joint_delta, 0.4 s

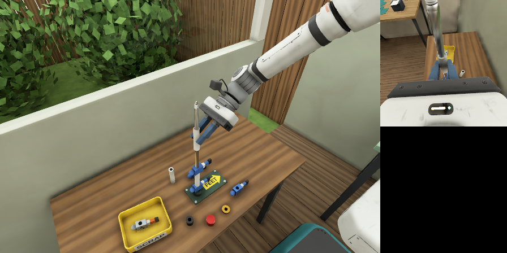R joints -26 36 103 79 51 52, 527 416 316, -7 82 -57, 100 8 -1, 18. Torso joints 529. Camera 174 643 751, 64 -37 -68, -52 -85 -3

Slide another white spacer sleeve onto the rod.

R500586500568488391482
